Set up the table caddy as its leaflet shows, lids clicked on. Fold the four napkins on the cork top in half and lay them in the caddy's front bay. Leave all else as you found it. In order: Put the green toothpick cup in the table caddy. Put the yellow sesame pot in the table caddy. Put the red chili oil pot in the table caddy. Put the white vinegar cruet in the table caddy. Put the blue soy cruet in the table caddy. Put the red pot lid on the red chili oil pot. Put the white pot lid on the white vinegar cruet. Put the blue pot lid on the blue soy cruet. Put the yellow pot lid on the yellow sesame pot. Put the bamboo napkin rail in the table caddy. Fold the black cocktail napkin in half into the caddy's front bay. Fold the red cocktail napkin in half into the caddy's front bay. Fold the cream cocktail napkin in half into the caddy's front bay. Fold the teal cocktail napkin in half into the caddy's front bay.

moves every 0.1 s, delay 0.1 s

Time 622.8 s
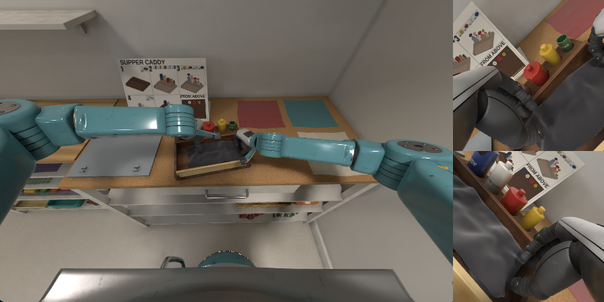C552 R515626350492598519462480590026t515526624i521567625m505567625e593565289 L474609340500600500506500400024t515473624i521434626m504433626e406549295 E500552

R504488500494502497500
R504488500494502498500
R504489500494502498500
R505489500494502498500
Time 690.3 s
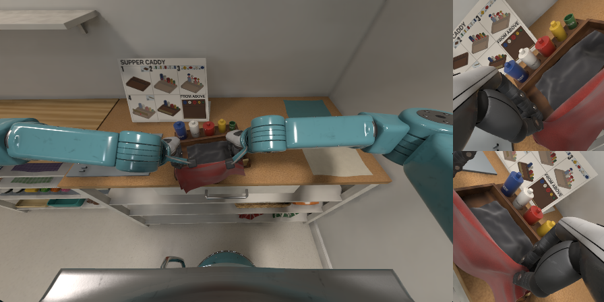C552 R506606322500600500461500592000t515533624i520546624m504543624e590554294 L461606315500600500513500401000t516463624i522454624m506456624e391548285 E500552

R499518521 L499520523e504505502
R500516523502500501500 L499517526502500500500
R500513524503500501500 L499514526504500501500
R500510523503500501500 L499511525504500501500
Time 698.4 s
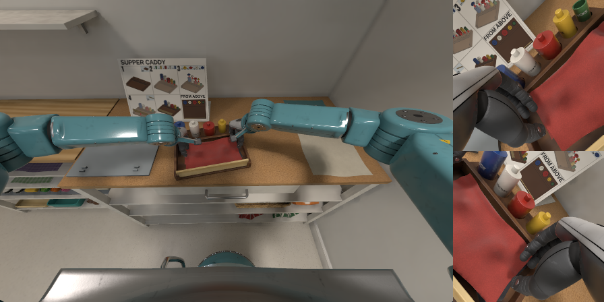C552 R511617349502600495460505592027t515526624i521568625m504568626e584555296 L460617338501600495513495401023t515472624i521434625m504434625e397550289 E500552

R521500519501500500500 L528499512501497500500
R525500522502500501500 L533499515501497500500
R530500525 L538499517502496500500e540501518
R531499528501500501500 L541498518502496501500
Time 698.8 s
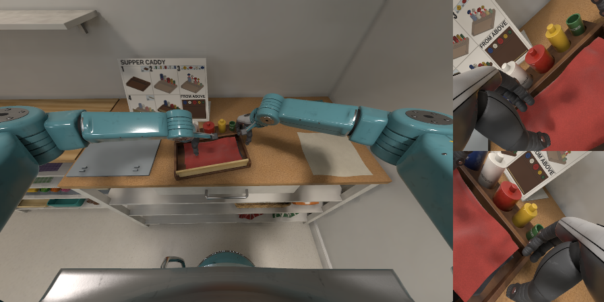C552 R520617356501600497460504592048t515516624i521578625m504579626e588554295 L471617343501600496517496402047t515484624i521422625m504422625e408552295 E500552

R532499529502500500500 L542498519502496501500
R531499528502499500500 L541498519502496500500
R529500526 L538498517502496500500
R526500523502500501500e499498501 L534498515502496500500
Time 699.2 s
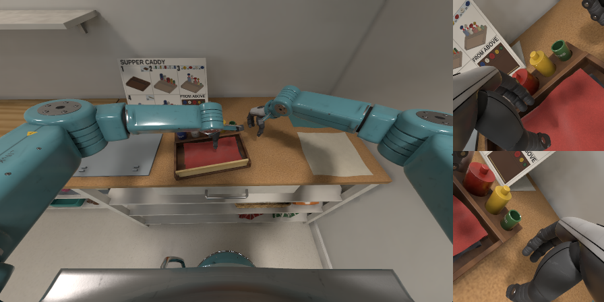C552 R535617370501600499459502591048t515515624i521578625m504579626e590554294 L491616352500600498524498403048t515485624i521422625m504422625e432553301 E500552

R521500519 L528499512502497500500
R517499515 L522499510502498500500
R511500510 L515500507
R507500506 L509500505501499500500
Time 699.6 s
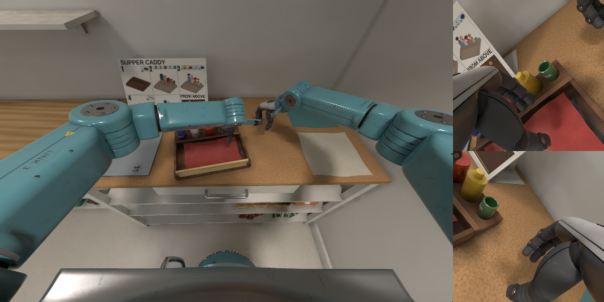C552 R543617377500600500459500591048t515515624i521578625m504579626e589554294 L501616356500600500528500404048t515485624i521422625m504422625e443554301 E500552

R503500503 L505500502
hold
hold
hold
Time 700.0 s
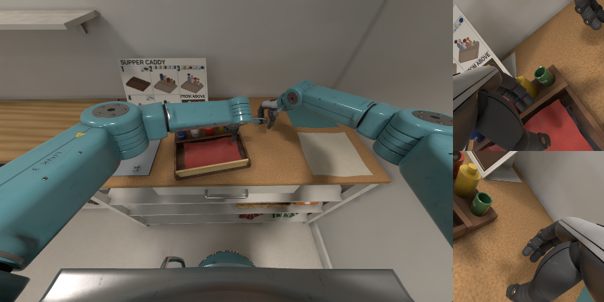C552 R544617378500600500460500591048t515515624i521578625m504579626e588554294 L504616358500600501529501404048t515485624i521422625m504422625e446554301 E500552

B501499496
B505496486
B509492471
B512488457
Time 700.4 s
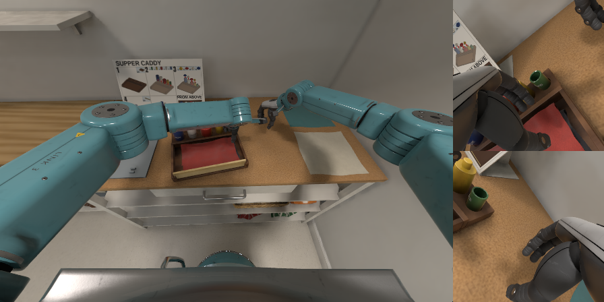C552 R545617378500600500460500591048t515515624i521578625m504579626e588554295 L504616358500600501529501404048t515485624i521422625m504422625e445555300 E500552

B515485445
B518482437
B519481432
B519481431
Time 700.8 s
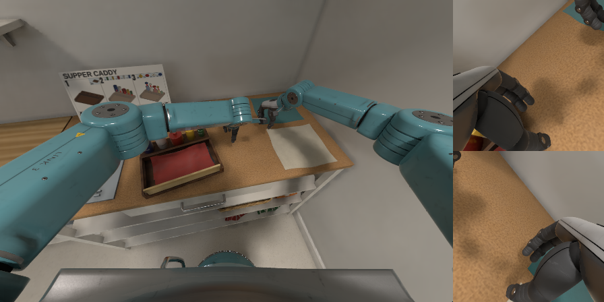C552 R545617378500600500460500591048t515515624i521578625m504579626e585554296 L504616358500600501529501404048t515485624i521422625m504422625e443554298 E500552

B519481434
B517483440
B514486450
B510490462
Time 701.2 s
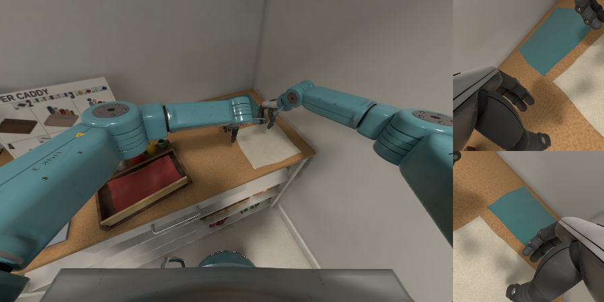C552 R544617378500600500460500591048t515515624i521578625m504579626e588554294 L504616358499600501529501404048t515485624i521422625m504422625e446554301 E500552

B507494476
B503498490
hold
hold
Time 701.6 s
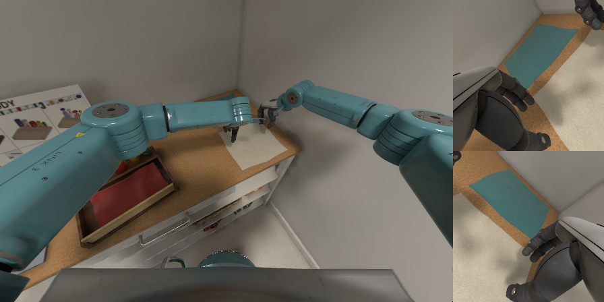C552 R544617378500600500460500591048t515515624i521578625m504579626e588554294 L504616358499600501529501404048t515485624i521422625m504422625e446554301 E500552

hold
hold
hold
hold
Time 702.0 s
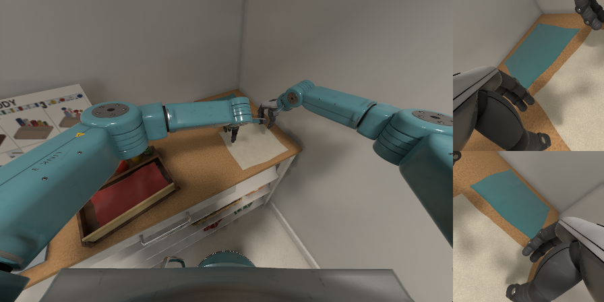C552 R544617378500600500460500591048t515515624i521578625m504579626e588554294 L504616358500600501529501404048t515485624i521422625m504422625e446554301 E500552

R501501500 L500502500
R502504500 L501504501
R503507501 L502506501
R503508501 L503508501
R504510502 L504511501
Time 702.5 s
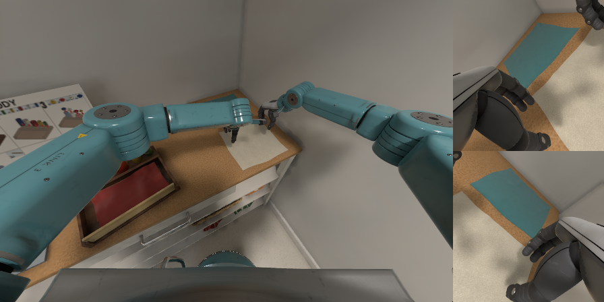C552 R545618378500600500460500591048t515515624i521578625m504579626e588555294 L504617358500600501529501404048t515485624i521422625m504422625e447555301 E500552

R505512502500499500500 L504514502500499500500
R506515502 L504516502e509515495
R506515502 L505517502e509516494
R507516502501499500500 L505517502
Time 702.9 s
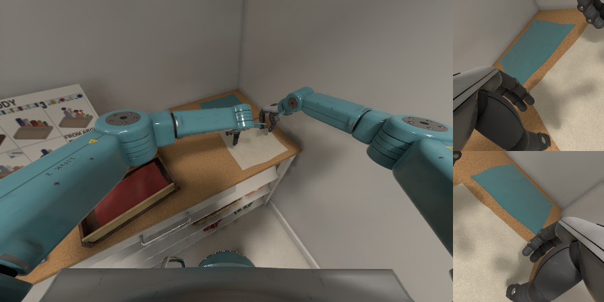C552 R547623379500600500459500591048t515515624i521578625m504579626e587558294 L506623359500600501530501405048t515485624i521422625m504422625e450559299 E500552

R507516502 L505516503500499500500
R506516502 L504517502
R504516501 L504517501
R503515501 L502516501
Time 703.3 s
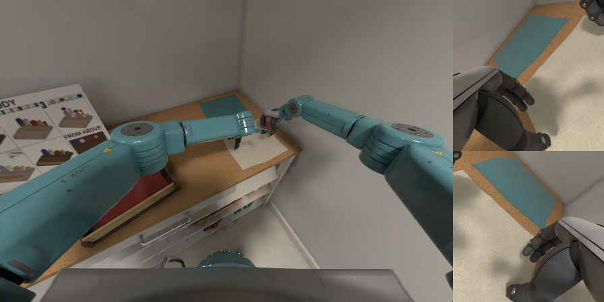C552 R550630380500600501458499591048t515515624i521578625m504579626e585562294 L508630360499600500531500405048t515485624i521422625m504422625e456564297 E500552

R502515500 L501514501
R501512500 L500512500
R500509500 L500510500e503509494
R500506501 L500506500
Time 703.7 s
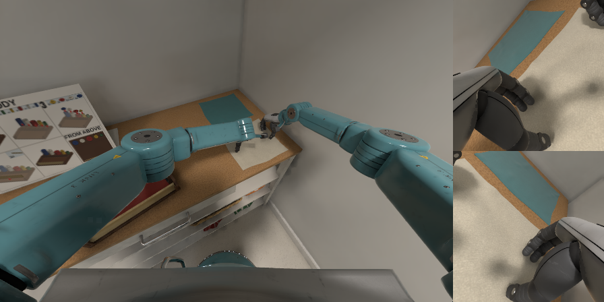C552 R551636380500600501458499591048t515515624i521578625m504579626e582565293 L508636360499600500531500405048t515485624i521422625m504422625e459567295 E500552

R500504501 L500504500
hold
hold
hold
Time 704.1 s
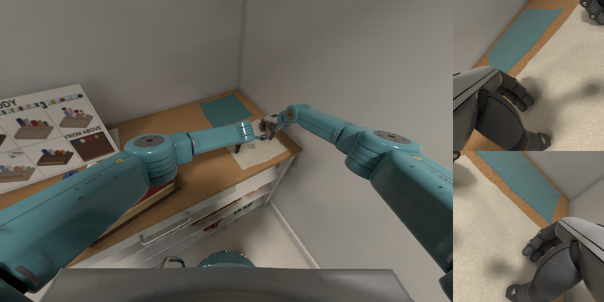C552 R551638381500600501458499591049t515514624i521578625m504578625e580566294 L509638360500600500531500405048t515485624i521422625m504422625e460569294 E500552

Rt500506500i500495500m500495500 Lt500494500i500505500m500505500
hold
Ri500495500m500495500
Rt500501500i500495500m500495500 Li500504500m500505500
Ri500495500m500495500 Lt500494500i500504500m500505500
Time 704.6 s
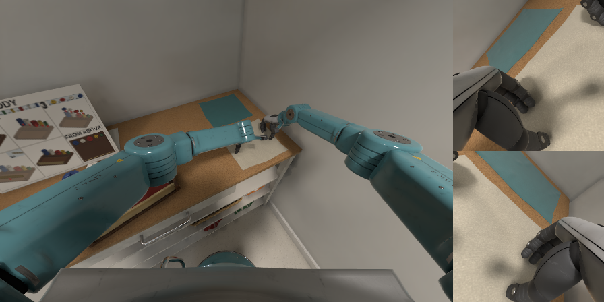C552 R551638381500600501458500591043t515515625i521573625m504574625e580566294 L509638360500600500531500405042t515483625i521427625m504426625e460569294 E500552

R500503500i500495500m500495500 Li500504500m500505500
Ri500495500m500494500 Lt500499500i500504500m500505500
Ri500495500m500494500 Li500504500m500505500
Ri500495500m500494500 Li500504500m500505500
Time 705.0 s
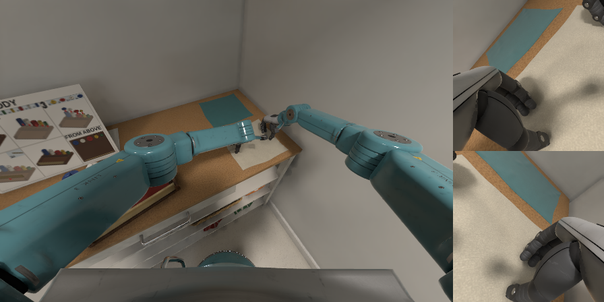C552 R551638381500600501458499591038t515515625i521566625m504568626e580566294 L509638360500600500531500405036t515483625i521432625m504432625e460569294 E500552

Ri500495500m500494500 Li500504500m500505500
Ri500495500m500494500 Li500504501m500505500
Ri500494500m500493499 Li500504500m500506499
Ri500494500m500498499 Li500505500m500506500
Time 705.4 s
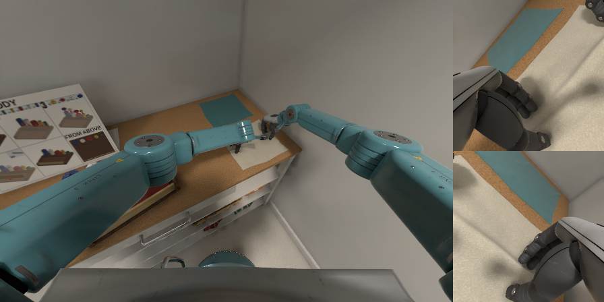C552 R551637381500600501458499591033t515515625i521561626m504564626e580566294 L509638360500600500531500405034t515484625i521436625m504436626e460569294 E500552

Ri500494500m500500499 Li500507500m500505500
Ri500493500 Lm500505500
Ri500492499 Li500502499m500506500
Rt500511499i499493497m500497499 Lm500505500
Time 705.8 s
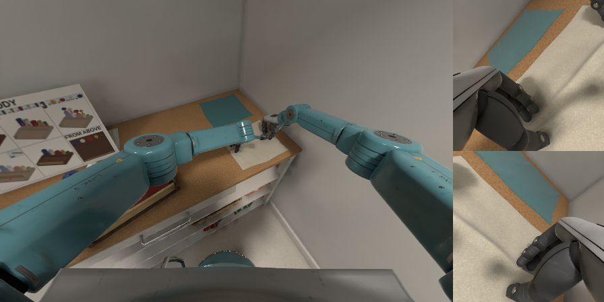C552 R551637381500600501458499591029t515516625i522556627m504562625e581566294 L508637360499600501531501405027t515482625i521439627m504443625e460569294 E500552

Rt501525495i498485493m500492498 Lm500505500
Rt503537489i498479489m501488496 Lm500506500
Rt504536487i498481490m501488495 Lm500506500
Rt503528489i499483492m501491497 Lt501489499i500505499m500503499
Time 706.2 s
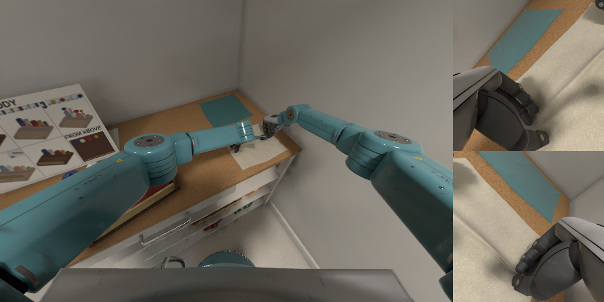C552 R551638380500600501458499591003t516531622i520544622m504553622e580566294 L508637360499600501531501405022t515482625i521440625m504449626e460569294 E500552

Rt503528488i498482491 Lt502475494i499514495m500506495
Rt503530487i498481490m500495499 Lt503463488i499521491m501510493
Rt504532486i498481489m500495499 Lt503467487i499520491m501511494
Rt504534485m500494498 Lm501509496
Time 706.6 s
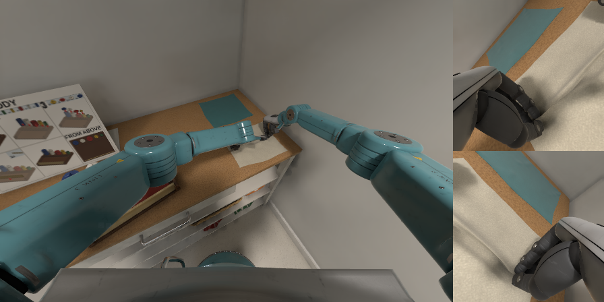C552 R551638380500600501458499591000t516531623i520542623m505547621e581566294 L508638360499600500531501405000t516463621i521450622m504455622e460569294 E500552

Rt504535485m500494498 Li497515493m500509496
Rm500494498 Lt504475488i499517492m501509496
Rt504535485 Lt504473488i500519492
Rt505532485m500495498 Li498519491
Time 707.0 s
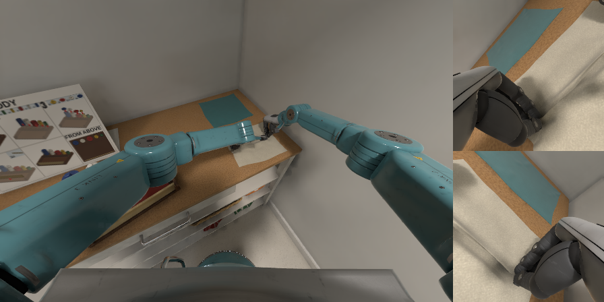C552 R551637381500600501458499591000t514537622i520541622m505543621e581566294 L509638360500600500531501405000t516463622i521451623m504457623e460569294 E500552

Rt506527487 Lt504471487i498519491
Lt504470486i498520490
Rt507527487
Rm501493497 Li498520489
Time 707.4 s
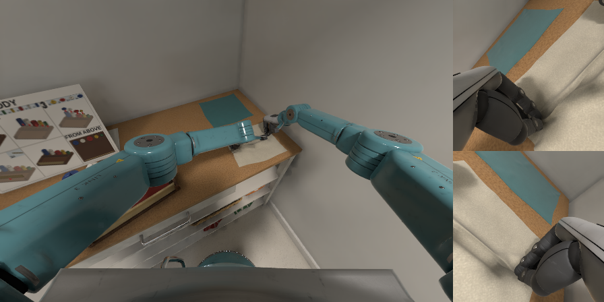C552 R551637381500600501458499591000t512540622i520541622m504545622e581566294 L509638360500600501531501405000t515463623i521453624m504457624e460569294 E500552

Lt504469485
L500503500500500500500i498520489
Rm501491496
hold
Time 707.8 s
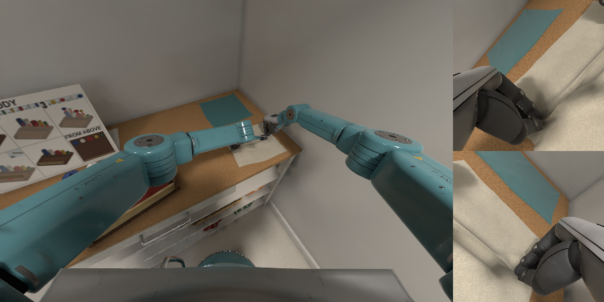C552 R551637381500600501458499591000t512540622i520541622m505545623e581566294 L509638360500600501531501405000t515463623i521453624m504457624e460569294 E500552

Li498521489
Rt507528486
hold
Rm502491495
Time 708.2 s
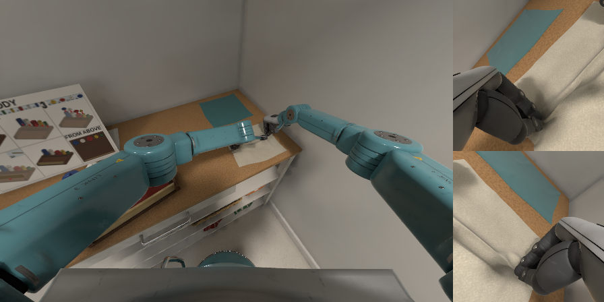C552 R551638380500600501458499591000t511541621i520541622m503545624e581566294 L509638360500600501531501405000t515463623i521454624m504457624e459569294 E500552

hold
hold
Lt504468484
hold
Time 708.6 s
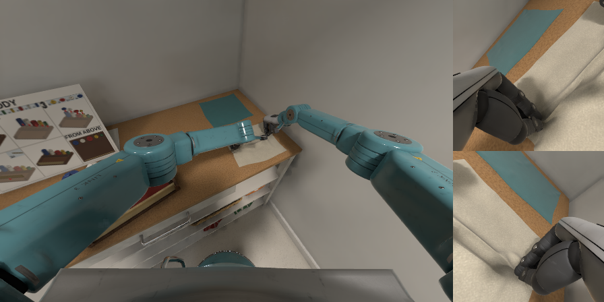C552 R551638380500600501458499591000t512541621i520541622m504546624e581566294 L509638360500600501531501405000t515463623i521454624m504457624e459569294 E500552

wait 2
R500500500t507524489i498486492m501491495 L499501500t504471487i498518490m501507495
R500498500t507522490i498487492m501492495 L500499500t503474488i498517491
R500495500t506520491i498488493 L500496501t503475489i498516492m501506496
R500492500t506519492i498489494m501493496 L500492501t503476490i498515492
R500489500t506518493i498489494 L500489500t503477491i498515493m500506496
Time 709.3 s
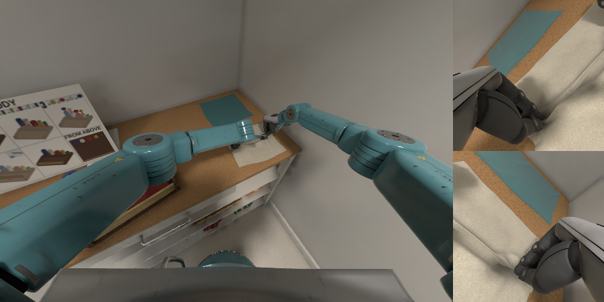C552 R551636380500600501458499591000t512542621i521542622m503545624e582565293 L509636360500600501531501405000t515463623i521454624m504456624e459568294 E500552

R500488500t506517493i498489494 L501488500t503478491
R500489500t506516493i498489494 L501490500i498514493
R500491500t506516493m502494496 L500491500i498514493
R500494500 L500494500m501505497
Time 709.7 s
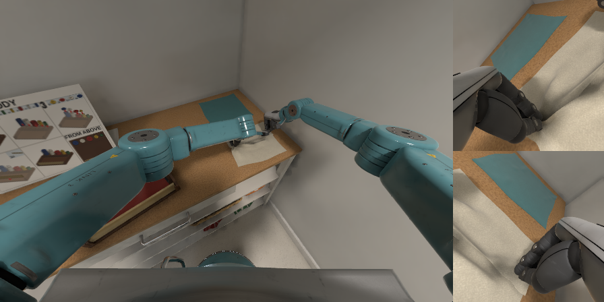C552 R551632380500600501458499591000t512542622i521542623m503546624e584563293 L509632360500600501531501405000t515463623i521453624m503456624e458567295 E500552

R500496500t506515494i499493496m502497497 L500496501
Lt503479492
Rt506512495i499494496m502497497
Rt505504498i502499499m500499499
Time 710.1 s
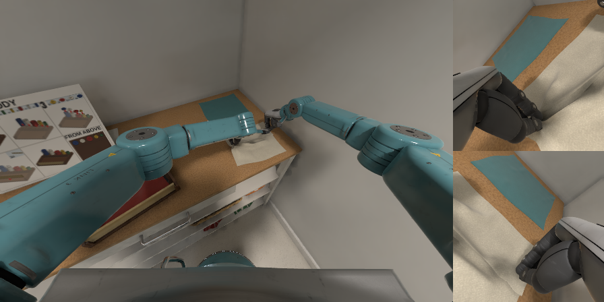C552 R551630380500600501458499591000t510542622i518544623m504548625e585562293 L509630360500600501531501405000t515462623i521454624m503456624e457566296 E500552

Rt504496501i504504502m500501500
Rt504495501i504505502m499502501
Rt502493501i502506502m500504501 L500499499
R499499500t501488502i502514503m499512502 L500497499
